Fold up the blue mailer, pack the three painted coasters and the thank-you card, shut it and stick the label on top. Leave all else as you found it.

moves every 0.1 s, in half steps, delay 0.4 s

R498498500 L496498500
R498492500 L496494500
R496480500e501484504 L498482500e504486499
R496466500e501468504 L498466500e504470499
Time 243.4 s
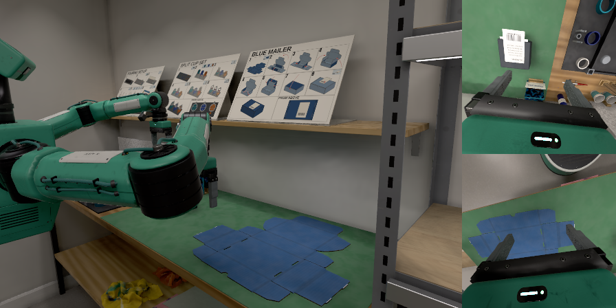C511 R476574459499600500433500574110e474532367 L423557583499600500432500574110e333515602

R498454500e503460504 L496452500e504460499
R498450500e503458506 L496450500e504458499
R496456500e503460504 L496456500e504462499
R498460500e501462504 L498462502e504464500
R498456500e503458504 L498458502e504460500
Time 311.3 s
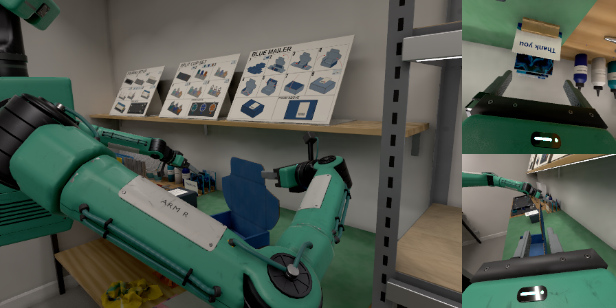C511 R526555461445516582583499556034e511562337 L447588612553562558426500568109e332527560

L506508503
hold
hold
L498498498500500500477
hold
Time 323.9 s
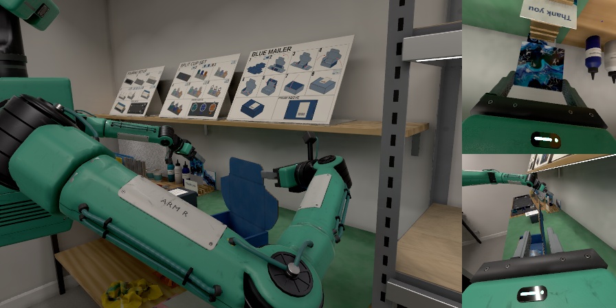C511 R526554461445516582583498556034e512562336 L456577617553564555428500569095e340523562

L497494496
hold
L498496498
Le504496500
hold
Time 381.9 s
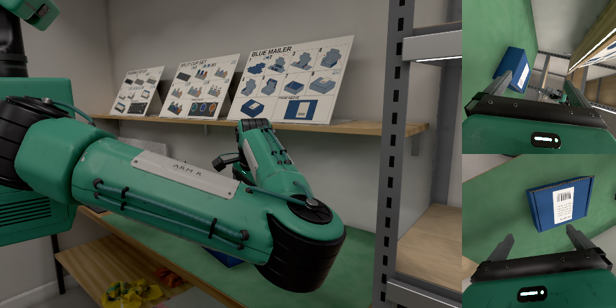C511 R511574449495594533447469579110e520546341 L453576512596523487522403497110e324526558

hold
hold
hold
hold
hold
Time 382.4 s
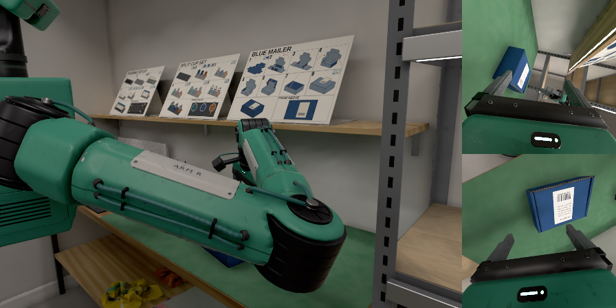C511 R511574449495594533447469579110e520546341 L453576512596523487522403497110e324526558

hold
hold
hold
hold
hold
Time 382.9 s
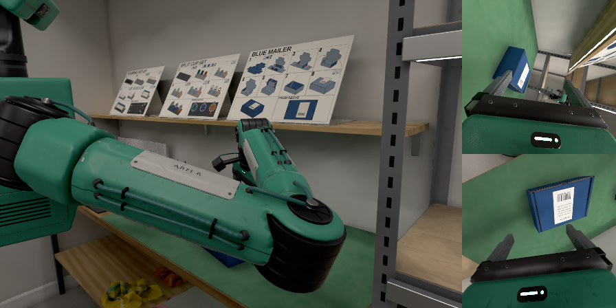C511 R511574449495594533447469579110e520546341 L453576512596523487522403497110e324526558

done
